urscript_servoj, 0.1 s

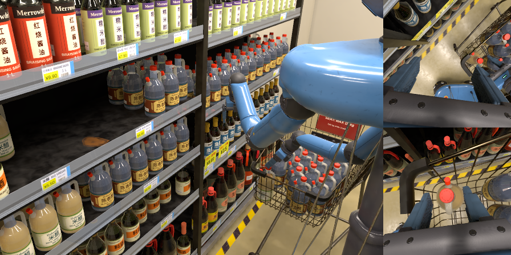R joints -18 24 57 18 -52 146, 635 17 805, 39 38 -84, 70 -72 0, 56. L joints 2 38 84 5 -108 172, 676 218 1053, 24 -8 -97, -15 -99 5, 94. Torso joints 731. Camera -773 688 1769, 88 -15 -45, -17 -99 1
servoj([-0.3061, 0.4240, 0.9887, 0.3143, -0.9110, 2.5455]) # right
rq_move(102) # right
servoj([0.0381, 0.6697, 1.4576, 0.0945, -1.8907, 2.9965]) # left
rq_move(0) # left
set_torso([0.731])

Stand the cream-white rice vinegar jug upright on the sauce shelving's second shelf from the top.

servoj([-0.3182, 0.4797, 0.8240, 0.3374, -0.8040, 2.5142]) # right
rq_move(211) # right
servoj([0.0378, 0.6692, 1.4586, 0.0947, -1.8913, 2.9967]) # left
